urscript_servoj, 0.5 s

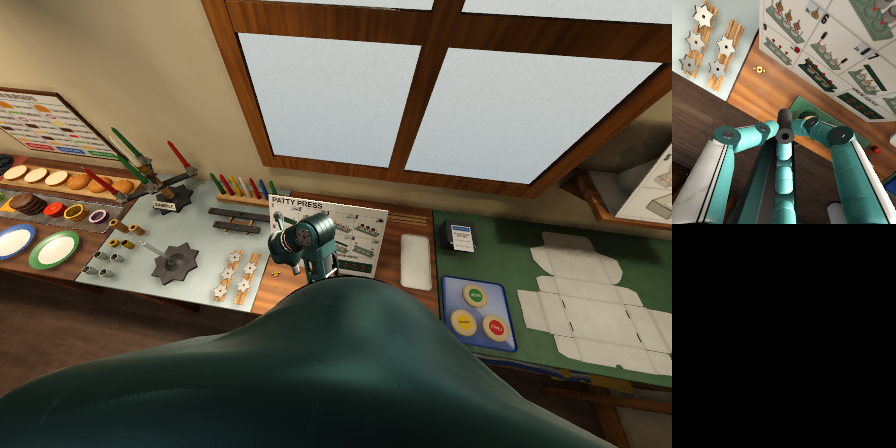R joints -21 3 136 45 -111 135, 315 182 255, 5 9 -99, 4 -100 -9, 16, tips 0 -16 152, 16 9 152, -13 7 152. Torso joints 828. Base. Camera 87 11 888, 51 9 -86, 17 -99 0
servoj([-0.3725, 0.0467, 2.3722, 0.7793, -1.9332, 2.3631])
rq_move(228)
set_thumb([0.000, -0.016, 0.152])
set_index([0.016, 0.009, 0.152])
set_middle([-0.013, 0.007, 0.152])
set_torso([0.828])
set_base([0.000, 0.000, 0.0000])

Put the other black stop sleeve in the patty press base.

servoj([-0.3755, 0.0432, 2.3802, 0.7783, -1.9345, 2.3669])
rq_move(254)
set_thumb([0.000, -0.010, 0.149])
set_index([0.006, 0.001, 0.146])
set_middle([-0.006, 0.004, 0.148])
set_base([-0.003, 0.000, -0.0001])
